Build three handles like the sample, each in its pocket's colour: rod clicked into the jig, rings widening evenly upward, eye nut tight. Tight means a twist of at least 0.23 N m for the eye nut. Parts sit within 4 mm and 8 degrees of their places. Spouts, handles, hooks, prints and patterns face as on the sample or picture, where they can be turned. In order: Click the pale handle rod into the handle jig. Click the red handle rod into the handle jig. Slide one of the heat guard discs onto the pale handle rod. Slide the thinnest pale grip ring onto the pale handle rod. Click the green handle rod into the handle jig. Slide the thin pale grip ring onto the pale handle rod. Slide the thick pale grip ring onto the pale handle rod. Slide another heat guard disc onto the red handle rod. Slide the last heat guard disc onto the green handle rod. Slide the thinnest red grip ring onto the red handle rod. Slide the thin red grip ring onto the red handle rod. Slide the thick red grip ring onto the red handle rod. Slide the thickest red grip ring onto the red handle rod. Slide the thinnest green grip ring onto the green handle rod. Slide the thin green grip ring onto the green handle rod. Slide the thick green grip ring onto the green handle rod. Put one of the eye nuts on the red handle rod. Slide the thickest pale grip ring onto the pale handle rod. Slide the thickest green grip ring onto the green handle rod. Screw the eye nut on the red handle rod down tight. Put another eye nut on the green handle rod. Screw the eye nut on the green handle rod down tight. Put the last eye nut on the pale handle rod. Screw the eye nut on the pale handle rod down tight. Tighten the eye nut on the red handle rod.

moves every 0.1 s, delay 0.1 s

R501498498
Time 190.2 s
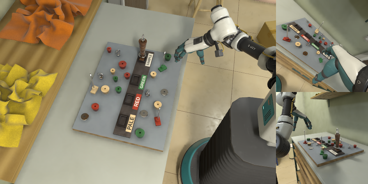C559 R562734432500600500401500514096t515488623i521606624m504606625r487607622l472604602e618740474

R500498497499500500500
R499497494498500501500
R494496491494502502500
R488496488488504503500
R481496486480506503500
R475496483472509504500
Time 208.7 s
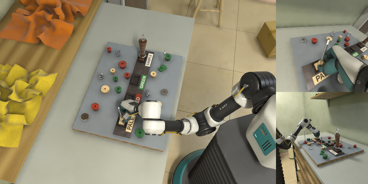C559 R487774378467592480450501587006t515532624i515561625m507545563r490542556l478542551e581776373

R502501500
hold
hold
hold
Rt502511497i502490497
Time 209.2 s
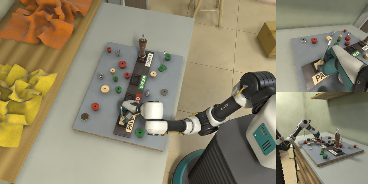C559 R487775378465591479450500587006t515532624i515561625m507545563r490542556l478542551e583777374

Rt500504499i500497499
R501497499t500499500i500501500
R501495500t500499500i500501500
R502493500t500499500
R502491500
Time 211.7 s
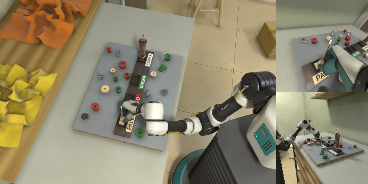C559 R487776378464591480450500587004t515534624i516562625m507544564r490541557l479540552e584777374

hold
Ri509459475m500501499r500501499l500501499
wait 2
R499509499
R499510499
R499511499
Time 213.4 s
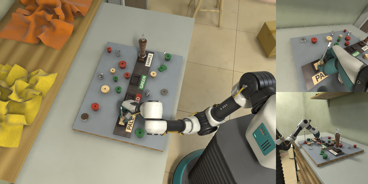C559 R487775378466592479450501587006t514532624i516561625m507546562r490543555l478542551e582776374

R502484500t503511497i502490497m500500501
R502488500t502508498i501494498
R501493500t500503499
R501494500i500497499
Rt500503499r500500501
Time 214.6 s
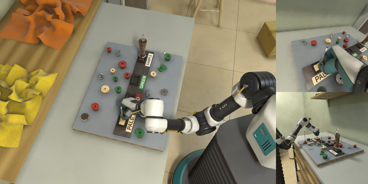C559 R487770378465591480450500587000t514537623i516555624m506544564r490542557l478542552e580775373

R502492499
R501492499
R501494499i500497499
R501495499
Rt502503500
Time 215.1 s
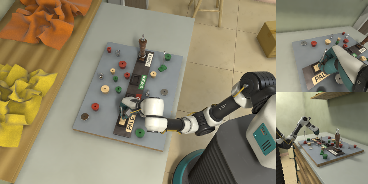C559 R487768378465591480450500587000t514537623i516556624m506544565r490542557l478542552e579775373

hold
Ri501496499
Rt501504499
Rt501503499i501497499
R501497500t500501500i500499500
R502496500t500499500i499501500
R505493502500497500500t500497500i499503500
R508489505500493500500t500495500i499505500
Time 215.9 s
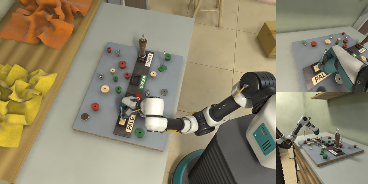C559 R487767378465591480450500587000t514537624i516556625m506544565r490542557l478542552e579775373

R508482508501488500500t500490500i499510500m500499503r500498503l500499502
R506476508500484500500t500494500i499507500m500499505r500497504l501497503
R502472506500482500500t501491500i500509500m500500504r500499506l501498503
R499471505500481500500i500506501m500501504r500500504l500499503
R497472503500480500500i500505501m500501503r500501503
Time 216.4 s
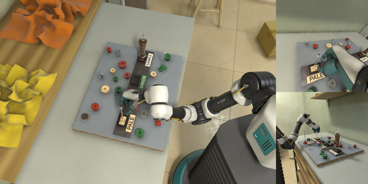C559 R490759382470591473433500574013t514527624i515566625m506544569r490540562l479539555e576773387

R497474502500480500500m500500502r500500502l500500502
R498477501500480500500m500500502r500500502
R499478501500480500500l500500502
R499481500500480500500m500500502
R499483500500480500500
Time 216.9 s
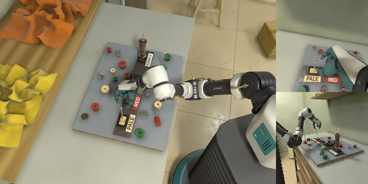C559 R488747383481592465412500547020t515523624i515571626m506544573r490540566l479539558e571761413

R500485499500480500500
R501487499500480500500
R502488499500481500500
R502490500499481500500
R502492500499480500500
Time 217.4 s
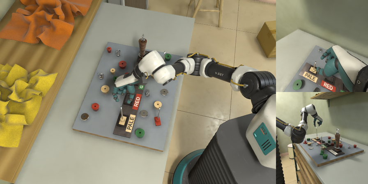C559 R489740383494592461401500514020t515522624i515571626m506544574r490540566l478539559e573742435

R503494500500480500500
R504496499500481500500
R504497499500481501500
R505498500500481501500
R506500501500480501500
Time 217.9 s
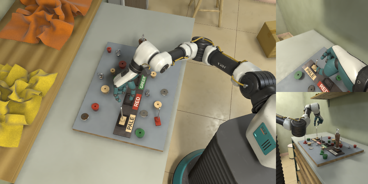C559 R491738384508592462402500480020t515522624i515571626m506544574r490540566l478539559e575728445

R507502501500480500500
R508505500500480500500
R509507500500480500500
R510509501500481500500
R511512501500481500500
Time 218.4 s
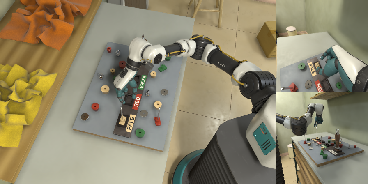C559 R495741385520592467415500447020t515522624i515571626m506544574r490540566l478539559e574727444

R511514501500481500500
R513518501500480500500
R515521500500480499500
R519526499500480499500
R522530498499481499500
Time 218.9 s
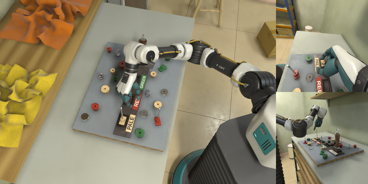C559 R501750386530592475438500422020t515522624i515571626m506544574r490540566l478539559e572732441

R527534495499482499500
R530534492500484499500
R527527492500488500500
R519517493500492500500
R510507496
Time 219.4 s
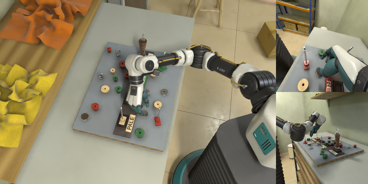C559 R514766384538591484463499407020t515522624i515571626m506544574r490540566l478539559e576738440

hold
hold
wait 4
R500499499
hold
hold
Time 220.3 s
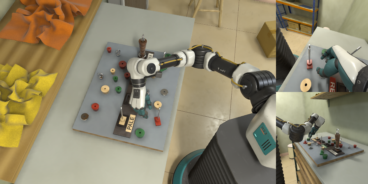C559 R516768384538591485465499406020t515522624i515571626m506544574r490540566l478539559e577739441

hold
R509503496
R516507493501499500500
R522511491
R522512491
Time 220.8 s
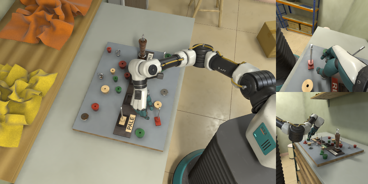C559 R519770382538591486466500406020t515522624i515571626m506544574r490540566l478539559e579738442

R519513493
R514514494t500504501i500494500
R509511496
R505507497t500504500i500494499
R502503498t500506500i500494500
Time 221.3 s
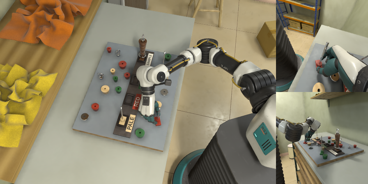C559 R527777379538591486466500406015t515525625i515567626m506544574r490540566l478539559e585735446

Ri500495500
Rt500505500i500495500
Rt500501499i500498499
Rt500506498i501493498m500499499r500500499
Rt501512496i502488496m500500497r500500497l501501498
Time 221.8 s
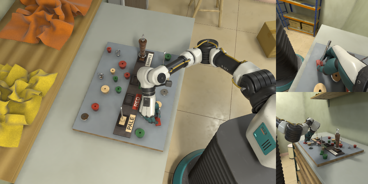C559 R527778379538591486466500406008t515530625i515562626m506544574r490540566l478539559e585736446

Rt501515495i502486495
R499495501t501515496m500500497r500500497l501501497
R495490503500502500500t501514496m500500497r500500497
R487485509500504500500m500500497r500500497l500500498
R477483517500507500500m500500497r500500497l500500498
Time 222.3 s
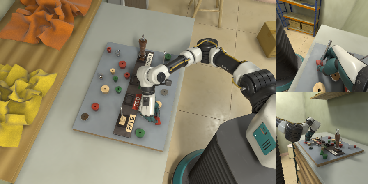C559 R526777380538591486465500406006t515531624i516560625m507544570r490540562l479540556e585734447

R469483525500510500500
R465486530500512500500m500500497r500501497l500501498
R463489534500513500500
R463492535501514501500m500500497l500501498
R463494534501514501500m500500497r499501498l500501498
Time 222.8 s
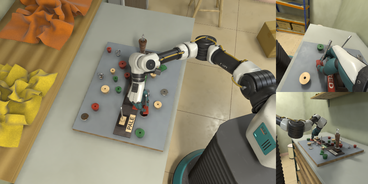C559 R511770392536591479450500413006t515531624i516560625m507544566r491541558l479541553e580730446

R464497531500514500500
R470500525500512500500
R479503517501508500500m500501500r500502499
R489503509501504500500
hold
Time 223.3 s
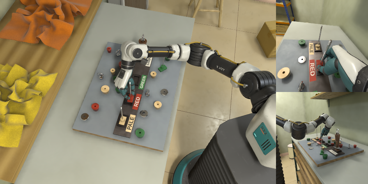C559 R494770407530591472433500426006t515531624i516560625m507545563r490542556l478542551e574735440

hold
hold
hold
hold
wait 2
R502499499504500505500
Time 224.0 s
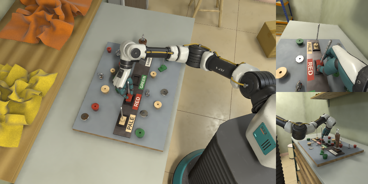C559 R493771407530591472432501427007t515531624i516560625m507545563r490543555l478542551e573736439

R503499499507500510500
R504500498508500511500
R504501497507500508500
R503502497504500504500
R502502498
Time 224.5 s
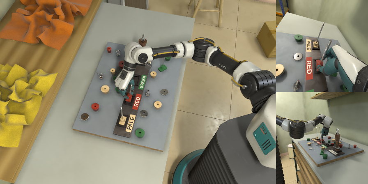C559 R493772407518597482432499427007t515531624i516560625m507545563r490543555l478542551e578732445

R501501498
R502500498
R503499497
R503498496
R501499498497500497500
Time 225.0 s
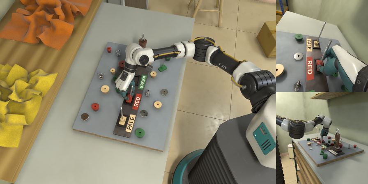C559 R494773406517597483432499427007t515531624i516560625m507545563r490543555l478542551e579731446

R499501501494500494500
R497503503492500492500
R497503503492500493500
R498502502495500495500
R500501501498500498500
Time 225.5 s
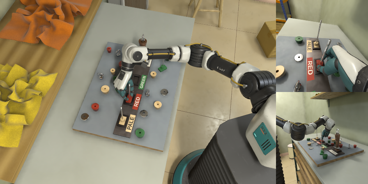C559 R493774407527592472432498427007t515531624i516560625m507545563r490543555l478542551e575736441

R501500500
hold
hold
hold
Rt501507498i501493498
